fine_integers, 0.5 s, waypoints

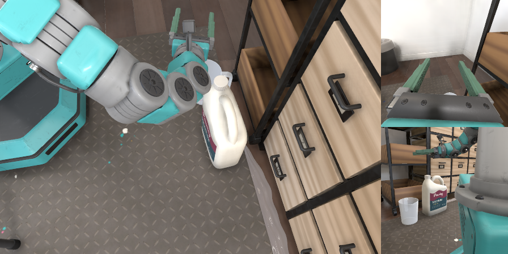R 500 407 438, -50 86 -11, 86 49 -9, 73. Camera 815 -47 917, -27 36 -89, 82 58 -1
50017,40679,43764,-9301,-14638,-7081,7305

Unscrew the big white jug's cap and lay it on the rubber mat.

52921,38683,40577,-13789,-15534,-2392,5600
